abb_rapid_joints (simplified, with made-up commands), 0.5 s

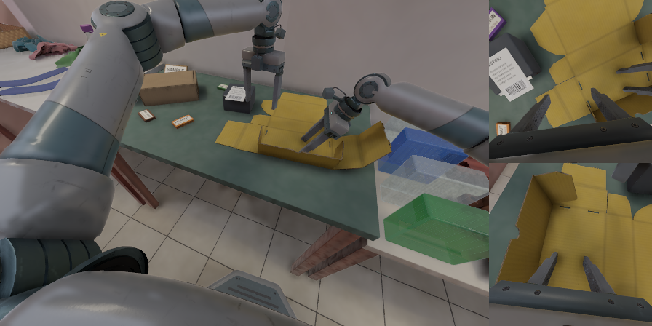R joints 86 32 -84 93 100 -71 -33, 647 -51 18, 0 44 -90, 100 2 0, 64. L joints 106 23 -99 71 106 -91 30, 717 141 125, -1 -4 -100, -29 -96 4, 102. Torso joints 587. Base. Head 17 49. Camera 129 24 465, 62 19 -76, 30 -96 0
T_ROB_R: MoveAbsJ [85.7,32.3,-84.1,92.8,99.9,-71.2,-32.6], v10, fine, tool0;
T_ROB_R: g_MoveTo 64.0;
T_ROB_L: MoveAbsJ [105.8,22.6,-99.0,70.7,106.4,-91.1,30.2], v10, fine, tool0;
T_ROB_L: g_MoveTo 102.4;
Set_torso [586.9];
Set_base [0.0,0.0,0.0];
Set_head [17.2,49.2];

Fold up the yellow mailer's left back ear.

T_ROB_R: MoveAbsJ [84.7,32.3,-85.0,93.2,98.8,-70.9,-32.3], v30, fine, tool0;
T_ROB_R: g_MoveTo 64.2;
T_ROB_L: MoveAbsJ [104.8,18.1,-101.3,58.2,107.5,-89.9,39.5], v100, fine, tool0;
Set_torso [584.8];
